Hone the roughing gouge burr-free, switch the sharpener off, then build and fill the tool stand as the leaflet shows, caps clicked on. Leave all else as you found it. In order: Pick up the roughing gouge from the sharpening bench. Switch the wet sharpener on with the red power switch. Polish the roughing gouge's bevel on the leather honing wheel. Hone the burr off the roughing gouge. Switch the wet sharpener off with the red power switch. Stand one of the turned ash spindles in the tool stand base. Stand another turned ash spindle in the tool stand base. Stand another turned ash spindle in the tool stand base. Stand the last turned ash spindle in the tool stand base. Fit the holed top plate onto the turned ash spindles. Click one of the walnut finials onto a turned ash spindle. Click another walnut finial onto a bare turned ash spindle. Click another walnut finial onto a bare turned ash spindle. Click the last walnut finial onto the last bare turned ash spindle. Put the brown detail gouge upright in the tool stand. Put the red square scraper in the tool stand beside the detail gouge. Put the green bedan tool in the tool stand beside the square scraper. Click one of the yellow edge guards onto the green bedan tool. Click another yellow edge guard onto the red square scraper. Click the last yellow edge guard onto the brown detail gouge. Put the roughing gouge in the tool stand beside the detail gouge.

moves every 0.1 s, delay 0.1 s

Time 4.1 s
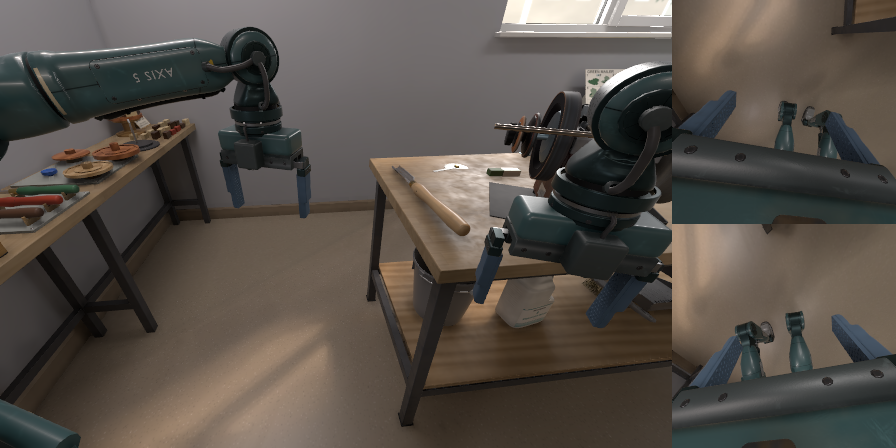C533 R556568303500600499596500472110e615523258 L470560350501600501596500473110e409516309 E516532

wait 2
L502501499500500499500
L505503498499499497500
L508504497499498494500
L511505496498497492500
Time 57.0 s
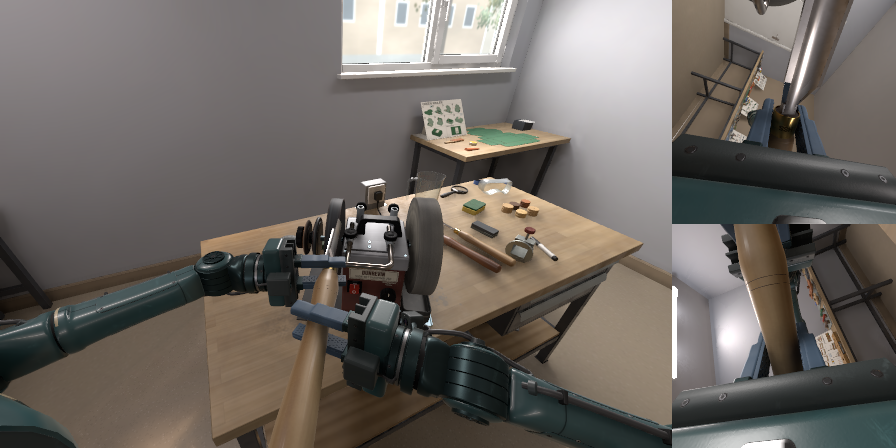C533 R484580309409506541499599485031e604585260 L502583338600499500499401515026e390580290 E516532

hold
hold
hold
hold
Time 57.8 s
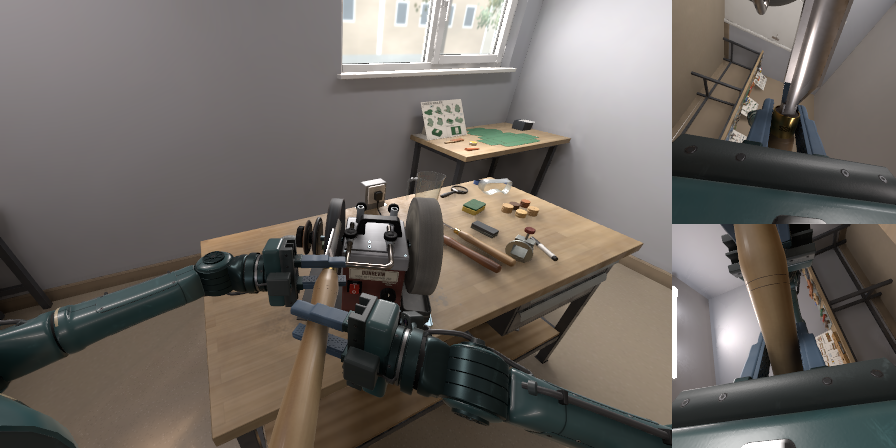C533 R484580309409506541499599485031e604585260 L502583338600499500499401515026e390580290 E516532

hold
hold
hold
hold
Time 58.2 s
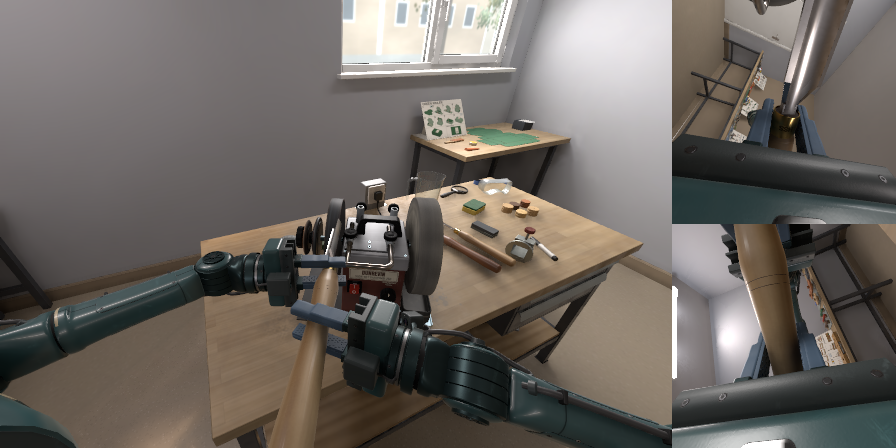C533 R484580309409506541499599485031e604585260 L502583338600499500499401515026e390580290 E516532

hold
hold
hold
hold
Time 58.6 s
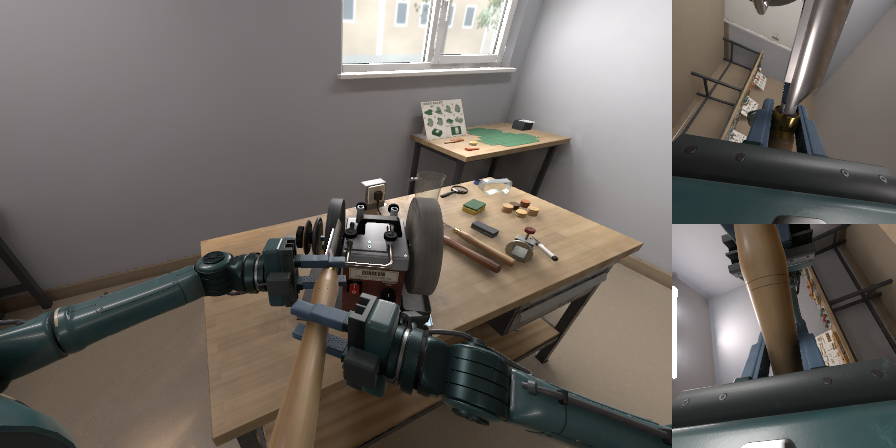C533 R484580309409506541499599485031e604585260 L502583338600499500499401515026e390580290 E516532

hold
hold
hold
hold
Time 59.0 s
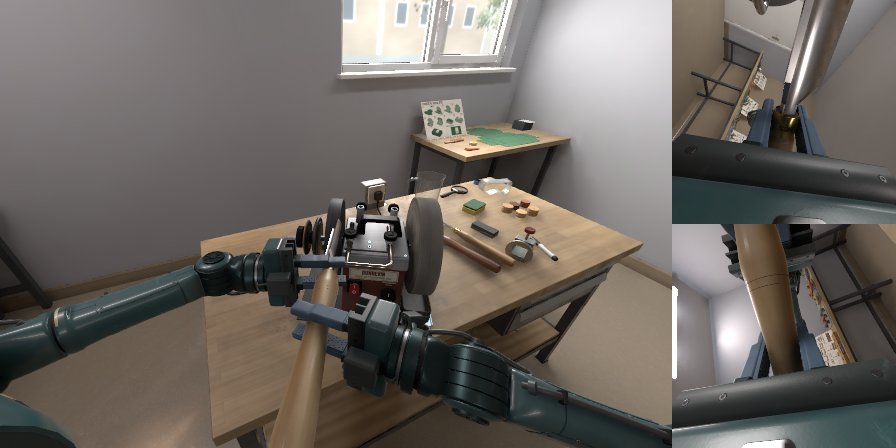C533 R484580309409506541499599485031e604585260 L502583338600499500499401515026e390580290 E516532

hold
hold
hold
hold
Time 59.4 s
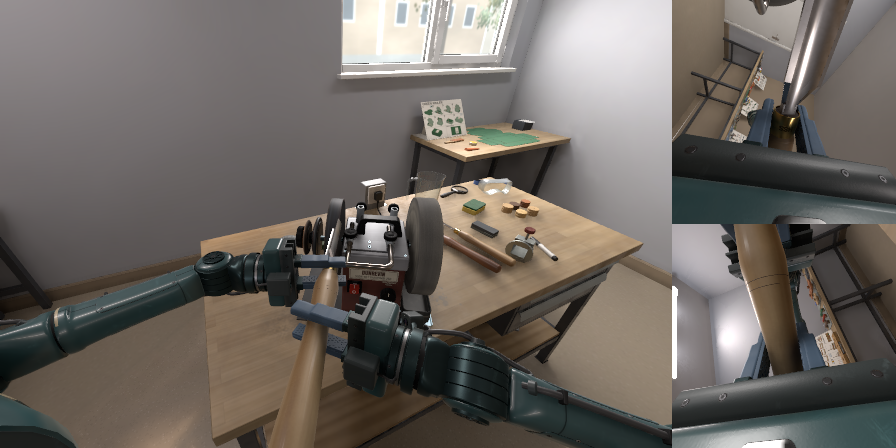C533 R484580309409506541499599485031e604585260 L502583338600499500499401515026e390580290 E516532

hold
hold
hold
hold
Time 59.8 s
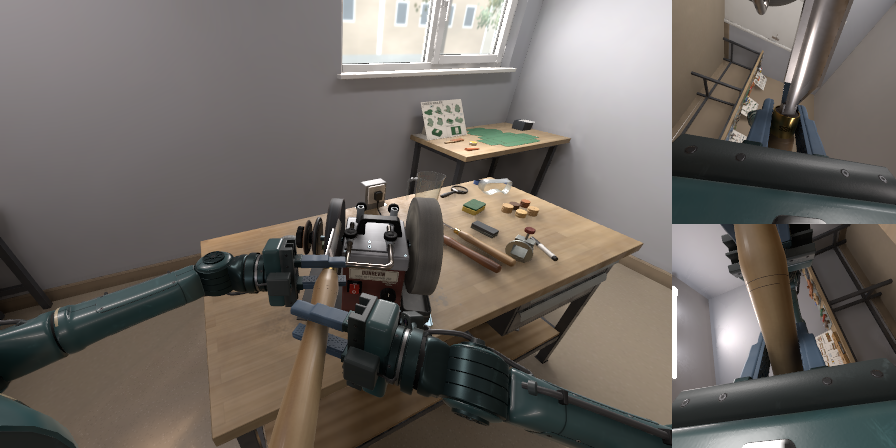C533 R484580309409506541499599485031e604585260 L502583338600499500499401515026e390580290 E516532

hold
hold
hold
hold
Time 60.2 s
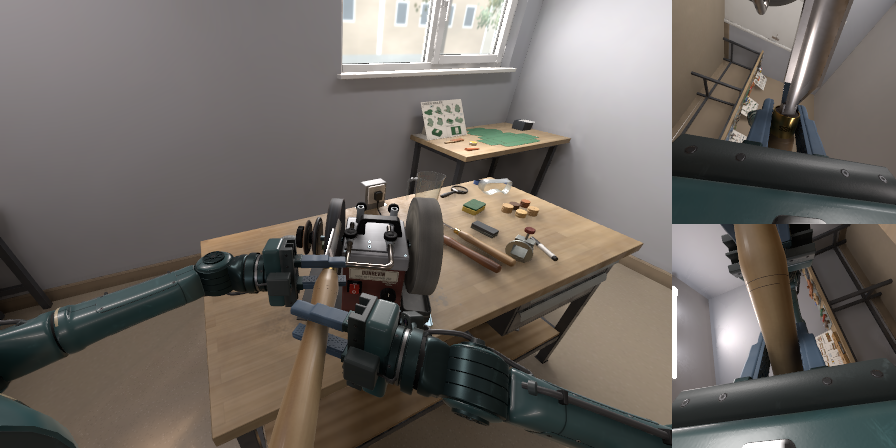C533 R484580309409506541499599485031e604585260 L502583338600499500499401515026e390580290 E516532

hold
hold
hold
hold
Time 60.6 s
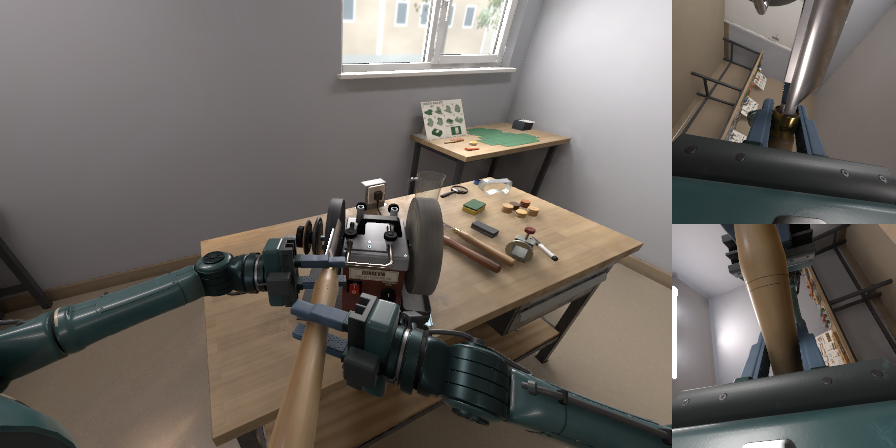C533 R484580309409506541499599485031e604585260 L502583338600499500499401515026e390580290 E516532

hold
hold
hold
hold
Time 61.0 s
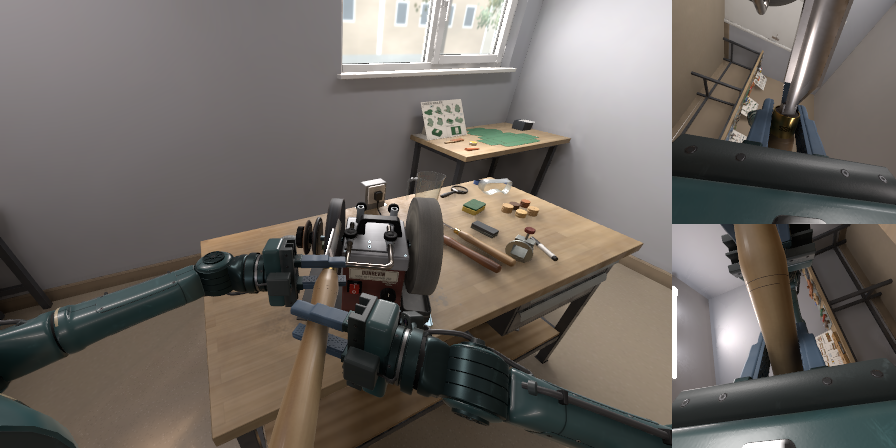C533 R484580309409506541499599485031e604585260 L502583338600499500499401515026e390580290 E516532

hold
hold
R500500500
hold
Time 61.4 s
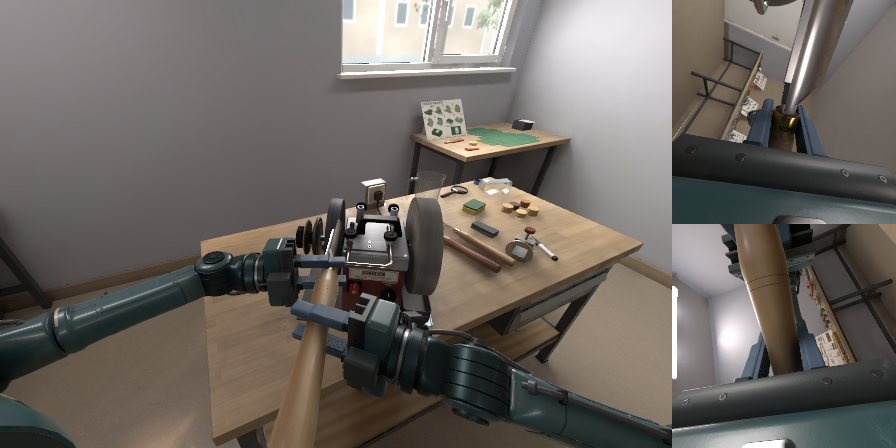C533 R484580309409506541499599485031e604585260 L502583338600499500499401515026e390580290 E516532

hold
hold
hold
hold
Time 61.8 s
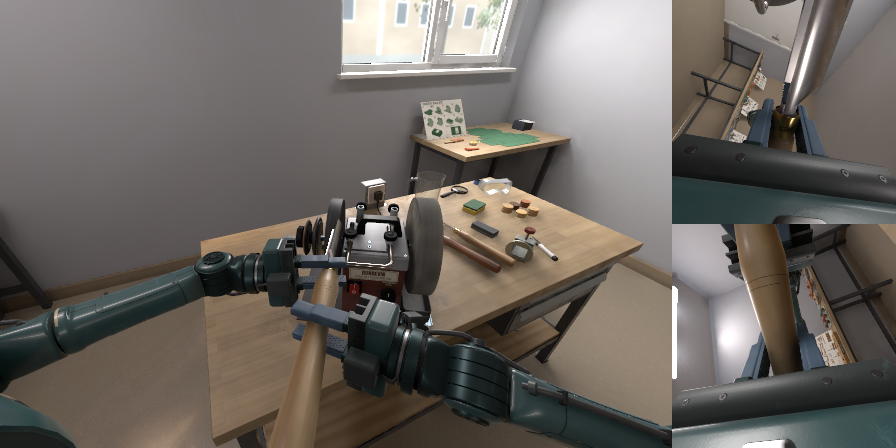C533 R484580309409506541499599485031e604585260 L502583338600499500499401515026e390580290 E516532

hold
hold
hold
hold
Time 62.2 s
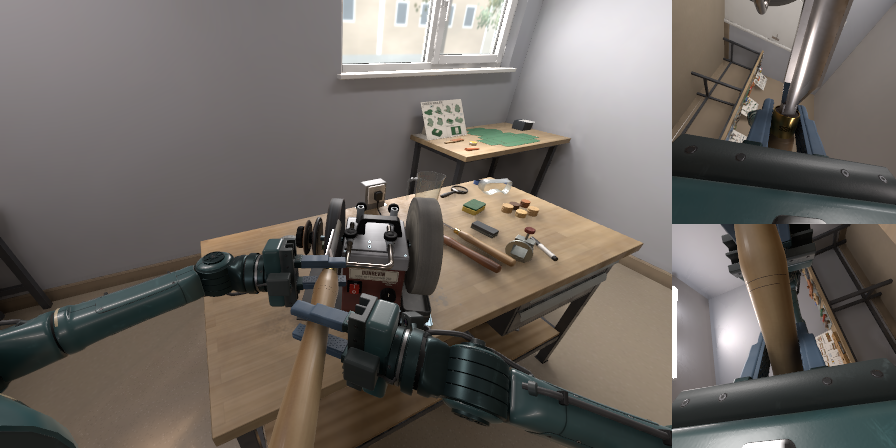C533 R484580309409506541499599485031e604585260 L502583338600499500499401515026e390580290 E516532

hold
hold
hold
hold
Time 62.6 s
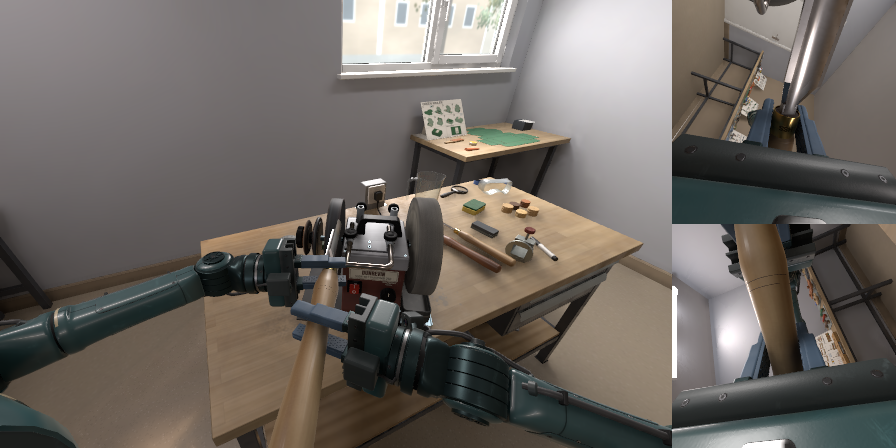C533 R484580309409506541499599485031e604585260 L502583338600499500499401515026e390580290 E516532

hold
hold
hold
hold
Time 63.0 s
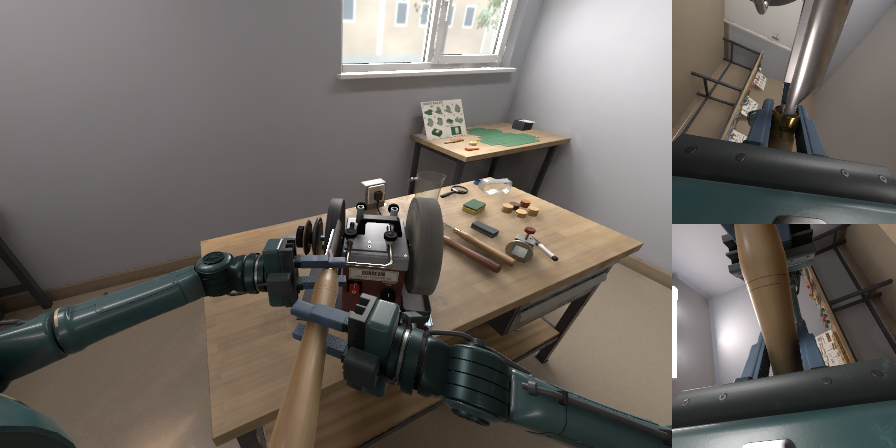C533 R484580309409506541499599485031e604585260 L502583338600499500499401515026e390580290 E516532

hold
hold
hold
hold
